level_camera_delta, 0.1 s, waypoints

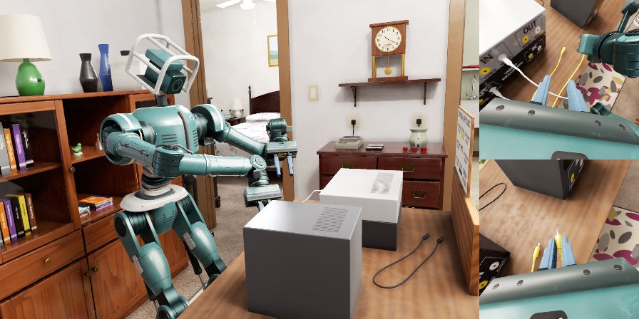R 65 420 1067, 15 72 -68, -98 1 -21, 11. L 142 316 1281, 3 72 -69, -100 -1 -5, 33. Base. Camera 494, -1 20 98, 100 6 0

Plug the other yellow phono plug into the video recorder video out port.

R491496494500490500489 L499515476500505500500 B500500500
